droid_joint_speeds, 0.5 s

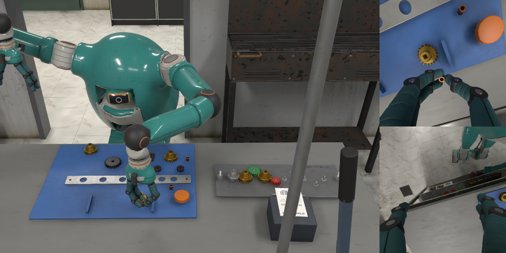R joints 138 111 -72 131 128 -108 -33, 301 -319 211, 0 0 -100, 0 100 0, 126, tips 0 -75 146, 12 74 147, -12 74 147. L joints 107 64 -68 71 -88 96 113, 620 284 58, 1 1 -100, 16 99 1, 1, tips 0 11 145, 12 -6 147, -12 -7 146. Torso joints 389. Base. Camera 1402 625 902, -80 -20 -56, -24 97 0

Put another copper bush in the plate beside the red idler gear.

[0.00, 0.00, 0.00, 0.00, 0.00, 0.00, -0.01, 0.00, 0.000, 0.000, 0.000, 0.000, 0.000, 0.000, 0.000, 0.000, 0.000, -0.19, 0.68, 0.15, 0.43, 0.17, 0.05, -0.88, 1.00, 0.000, 0.000, 0.000, 0.000, 0.000, 0.000, 0.000, 0.000, 0.000, 0.000, 0.000, 0.000, 0.000]
